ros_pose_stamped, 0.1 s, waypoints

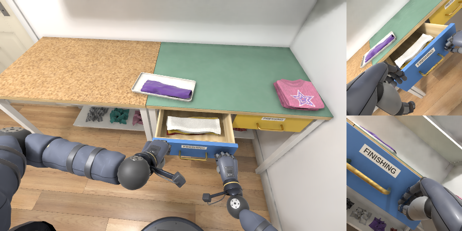R 456 -164 690, 68 9 -73, 73 8 68, 0, tips 15 42 124, 21 53 125, 4 46 123, -12 49 121, -27 53 109. L 361 62 835, 6 -5 -100, -98 20 -7, 50, tips 15 -14 124, 21 -79 125, 4 -80 125, -13 -80 122, -27 -82 109. Base. Head 5 52. Camera 124 7 1402, 62 5 -79, 9 -100 0
right_pose: {position: {x: 0.4559, y: -0.1636, z: 0.6897}, orientation: {x: 0.621, y: 0.693, z: 0.278, w: 0.240}}
right_gripper: {position: 0.0000}
right_thumb: {thumb_x: 0.0154, thumb_y: 0.0424, thumb_z: 0.1243}
right_index: {index_x: 0.0213, index_y: 0.0533, index_z: 0.1253}
right_middle: {middle_x: 0.0040, middle_y: 0.0460, middle_z: 0.1235}
right_ring: {ring_x: -0.0123, ring_y: 0.0491, ring_z: 0.1211}
right_little: {little_x: -0.0272, little_y: 0.0527, little_z: 0.1093}
left_pose: {position: {x: 0.3605, y: 0.0621, z: 0.8345}, orientation: {x: -0.630, y: 0.775, z: -0.038, w: 0.010}}
left_gripper: {position: 0.0505}
left_thumb: {thumb_x: 0.0151, thumb_y: -0.0141, thumb_z: 0.1245}
left_index: {index_x: 0.0212, index_y: -0.0793, index_z: 0.1251}
left_middle: {middle_x: 0.0038, middle_y: -0.0798, middle_z: 0.1254}
left_ring: {ring_x: -0.0129, ring_y: -0.0800, ring_z: 0.1216}
left_little: {little_x: -0.0275, little_y: -0.0818, little_z: 0.1094}
base: {forward: 0.0000, left: 0.0000, turn_left: 0.000}
head: {pan: 0.086, tilt: 0.906}

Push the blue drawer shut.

right_pose: {position: {x: 0.4863, y: -0.1660, z: 0.6897}, orientation: {x: 0.628, y: 0.701, z: 0.255, w: 0.221}}
right_gripper: {position: 0.0010}
right_thumb: {thumb_x: 0.0149, thumb_y: 0.0470, thumb_z: 0.1225}
right_index: {index_x: 0.0210, index_y: 0.0512, index_z: 0.1245}
right_middle: {middle_x: 0.0035, middle_y: 0.0493, middle_z: 0.1249}
right_ring: {ring_x: -0.0126, ring_y: 0.0510, ring_z: 0.1219}
right_little: {little_x: -0.0273, little_y: 0.0526, little_z: 0.1093}
left_pose: {position: {x: 0.3612, y: 0.0618, z: 0.8344}, orientation: {x: -0.630, y: 0.775, z: -0.038, w: 0.009}}
left_gripper: {position: 0.0519}
left_thumb: {thumb_x: 0.0152, thumb_y: -0.0142, thumb_z: 0.1245}
left_index: {index_x: 0.0210, index_y: -0.0794, index_z: 0.1256}
left_middle: {middle_x: 0.0038, middle_y: -0.0801, middle_z: 0.1253}
left_ring: {ring_x: -0.0129, ring_y: -0.0802, ring_z: 0.1216}
base: {forward: -0.0007, left: 0.0000, turn_left: 0.000}
head: {pan: 0.075, tilt: 0.899}
